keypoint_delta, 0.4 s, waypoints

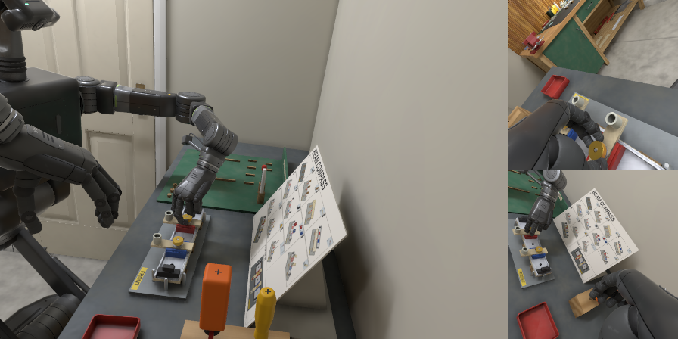R -219 281 387, 0 100 0, 84 0 54, 64, tips 14 7 124, 21 86 126, 4 87 126, -13 87 122, -27 89 109. L -123 518 762, 0 100 1, 55 0 84, 19, tips 14 -27 124, 24 -60 125, 5 -61 125, -10 -43 56, -22 -42 51. Base. Camera 593, 5 43 90, 99 -11 0

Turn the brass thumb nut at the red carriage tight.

R500500500504501502496501497t500500500i500500500m500500500r500500500l500500500 L502500501502500510496500489t502506500i500491500m500493500r500501501l500501501 B500500500
